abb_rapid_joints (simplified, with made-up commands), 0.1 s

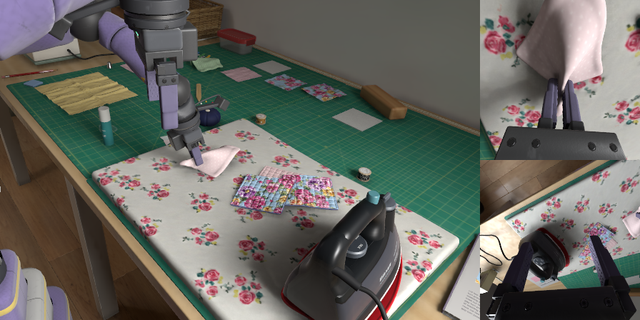R joints 155 46 -121 93 -52 102 -140, 340 -197 330, 0 0 -100, 0 100 0, 68. L joints 108 21 -126 83 -91 55 -108, 464 88 51, 26 4 -97, 15 -99 0, 6. Torso joints 300. Camera 260 -617 530, 34 77 -55, 93 -37 5
T_ROB_R: MoveAbsJ [154.7,45.6,-121.3,92.8,-51.9,102.1,-139.7], v10, fine, tool0;
T_ROB_R: g_MoveTo 68.0;
T_ROB_L: MoveAbsJ [107.6,20.5,-125.8,82.7,-90.8,54.5,-107.9], v10, fine, tool0;
T_ROB_L: g_MoveTo 6.3;
Set_torso [300.1];

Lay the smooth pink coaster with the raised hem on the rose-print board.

T_ROB_R: MoveAbsJ [154.6,45.6,-121.3,92.8,-52.0,102.0,-139.8], v10, fine, tool0;
T_ROB_L: MoveAbsJ [108.3,18.1,-124.4,91.8,-95.9,56.9,-95.2], v400, fine, tool0;
T_ROB_L: g_MoveTo 6.0;
